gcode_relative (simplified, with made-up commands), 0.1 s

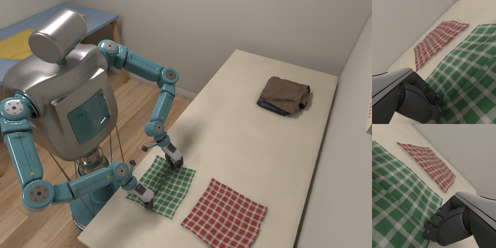R 504 -122 796, 2 0 -100, 100 3 2, 0, tips 16 37 125, 22 50 126, 3 46 123. L 498 102 797, 1 -1 -100, -100 -3 -1, 0, tips 14 -36 125, 21 -49 125, 3 -49 125. Base. Camera 927 -537 1852, -35 61 -71, 87 50 0

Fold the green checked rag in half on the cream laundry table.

T1 G91 G1 X0.2 Y-0.2 Z4.9
T2 G91 G1 X0.0 Y-0.2 Z5.2
